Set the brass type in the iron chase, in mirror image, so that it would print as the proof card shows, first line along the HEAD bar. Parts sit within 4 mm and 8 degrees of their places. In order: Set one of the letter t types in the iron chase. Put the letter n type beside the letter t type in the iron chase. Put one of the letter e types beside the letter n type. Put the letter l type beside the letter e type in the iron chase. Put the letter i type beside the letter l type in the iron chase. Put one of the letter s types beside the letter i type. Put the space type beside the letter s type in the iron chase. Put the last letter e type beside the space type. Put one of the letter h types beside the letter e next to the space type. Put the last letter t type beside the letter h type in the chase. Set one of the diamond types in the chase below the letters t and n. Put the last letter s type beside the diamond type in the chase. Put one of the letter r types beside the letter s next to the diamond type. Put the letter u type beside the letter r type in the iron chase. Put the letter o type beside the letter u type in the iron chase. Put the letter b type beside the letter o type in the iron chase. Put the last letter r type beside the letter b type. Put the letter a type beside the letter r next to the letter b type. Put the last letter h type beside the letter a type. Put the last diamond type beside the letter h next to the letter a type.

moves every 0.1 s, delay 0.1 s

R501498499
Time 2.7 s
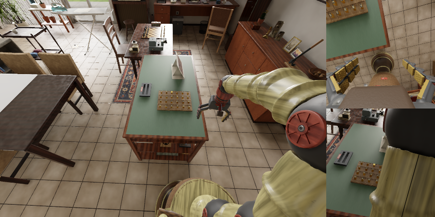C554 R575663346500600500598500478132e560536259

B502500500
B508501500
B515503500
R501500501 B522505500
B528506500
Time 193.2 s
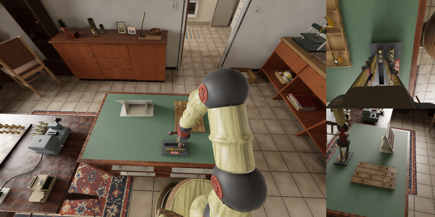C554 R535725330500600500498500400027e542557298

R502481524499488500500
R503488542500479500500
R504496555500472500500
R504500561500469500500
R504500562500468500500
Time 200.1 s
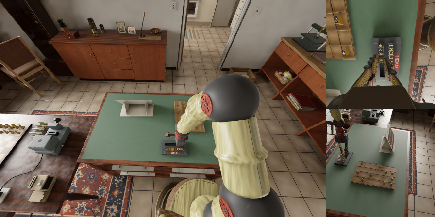C554 R531720330501599512497512401019e540553287

R500499499
R500501499
R501503499
R501504499
R500504499
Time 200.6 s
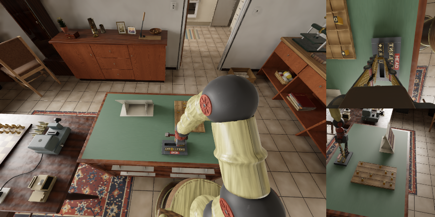C554 R531721330501599512497512401019e540554288

R500504499
R501504499
R501503499
R501503498
R501502498499500500500
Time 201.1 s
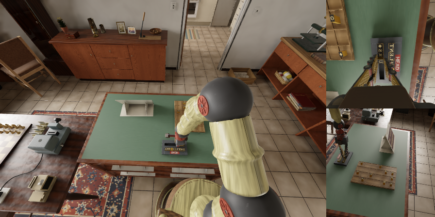C554 R531724330501599512497512401019e539557289

R501500498498500500500
R502500500495500500500
R503502501492500500500
R502503502492500501500
R501501501495500501500
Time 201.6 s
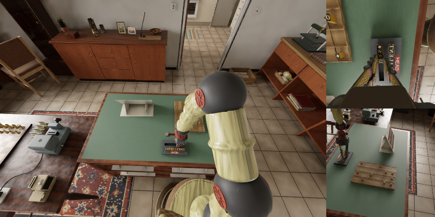C554 R531726330501600503497503400019e539558297

hold
hold
R500498499501500500510
R500499499500500500507
hold
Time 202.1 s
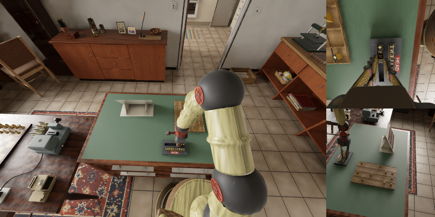C554 R531726331500600500497500400020e539558298

hold
R501498499
hold
hold
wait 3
R501491499500500500505
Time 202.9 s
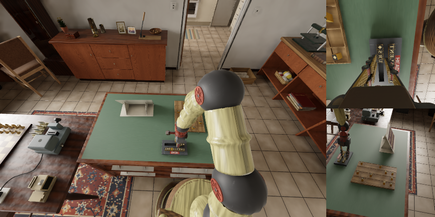C554 R531726331500600500497500400027e539558298

R502484500500498500500
R507480505500492500500
R514481512500484500500
R524488522500472500500
R532496530500462500500
